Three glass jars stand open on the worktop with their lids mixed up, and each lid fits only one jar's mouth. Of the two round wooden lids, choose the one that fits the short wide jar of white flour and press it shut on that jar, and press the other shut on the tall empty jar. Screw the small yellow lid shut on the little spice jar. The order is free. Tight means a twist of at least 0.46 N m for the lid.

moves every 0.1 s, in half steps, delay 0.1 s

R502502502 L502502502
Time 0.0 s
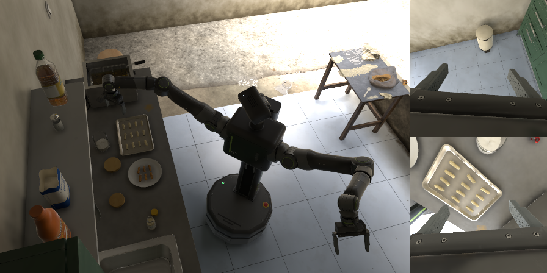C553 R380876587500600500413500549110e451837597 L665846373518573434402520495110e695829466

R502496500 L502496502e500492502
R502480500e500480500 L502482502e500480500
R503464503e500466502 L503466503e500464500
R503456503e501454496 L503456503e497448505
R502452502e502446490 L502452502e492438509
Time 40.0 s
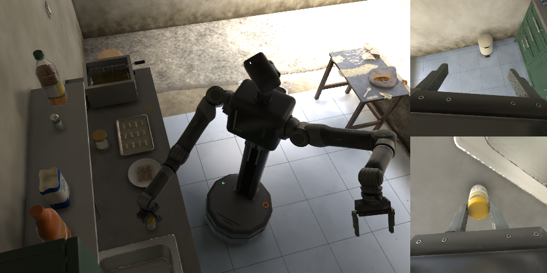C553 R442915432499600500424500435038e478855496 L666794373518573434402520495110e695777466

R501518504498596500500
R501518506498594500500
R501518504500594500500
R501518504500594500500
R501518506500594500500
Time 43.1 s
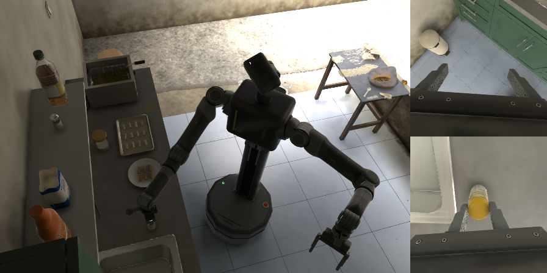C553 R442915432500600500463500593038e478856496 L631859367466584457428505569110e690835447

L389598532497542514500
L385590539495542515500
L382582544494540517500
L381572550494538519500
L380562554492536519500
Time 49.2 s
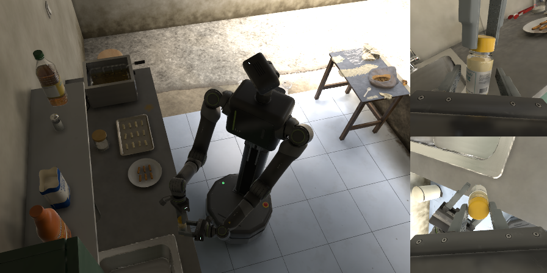C553 R484903428508590458444540573038e502886513 L481915423403517517522540589056e582881463

L497502503500500500460
L504500501500500500490
L504500501500500500490
L502500500498500500490
hold
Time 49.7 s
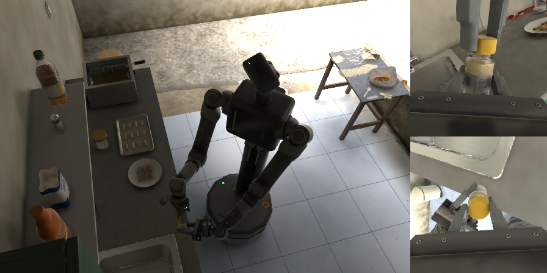C553 R484903428508590457444540573038e502886513 L479915423403517517522540589042e582881463

L502500502
hold
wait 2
R502500502502516492500
R502500502503532484500
R502500500505544478500
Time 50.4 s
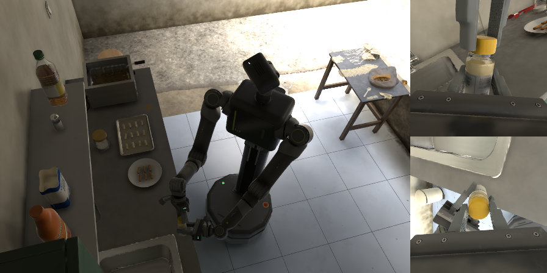C553 R483903428508590457456542579038e502886513 L479915423403517517523540589042e582881463

R504500501505554475500
R503498503506558473500 L502500502500500502500
R503500503506558473500
R502500502506558473500
R502498502506558471500
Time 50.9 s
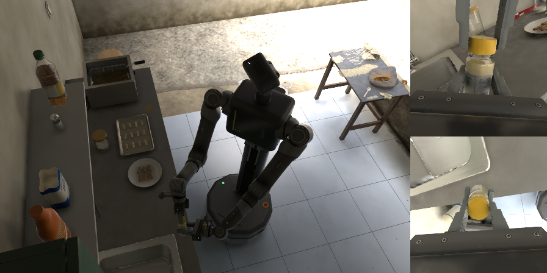C553 R484903428508590457515541590038e502886513 L479915423403516517522540589042e582881463

R502498502506558471500
R503498503506558473500
R503498503506558473500
R503498503506558471500
R502498502505552475500
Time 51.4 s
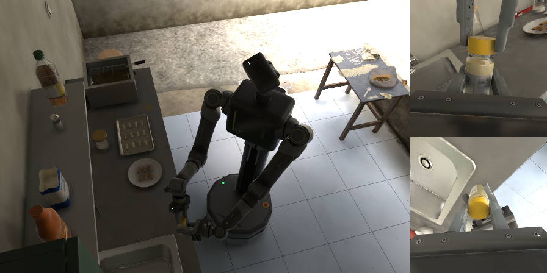C553 R483903428508590458568526568038e502886512 L479915424403517518524540589041e581880462

R504498501502540480500
R504498501501524486500
hold
hold
R503498503502518490500
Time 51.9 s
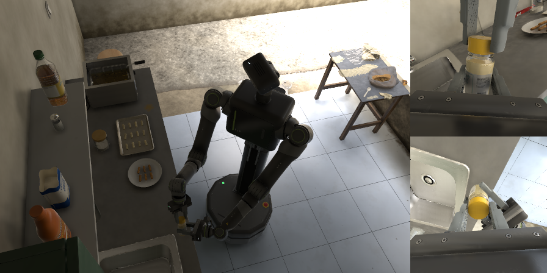C553 R483903428508590458581519555038e502886513 L479915424403517519525539589041e581880461

R503498503503530484500
R504498501502524488500
hold
hold
R502500502
L500500500498494502527
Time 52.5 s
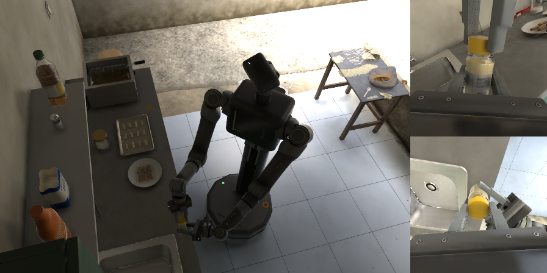C553 R484903427508590458588513545038e502886512 L479915424403517519525539588041e581880461

hold
hold
hold
hold
R503500503500504498500
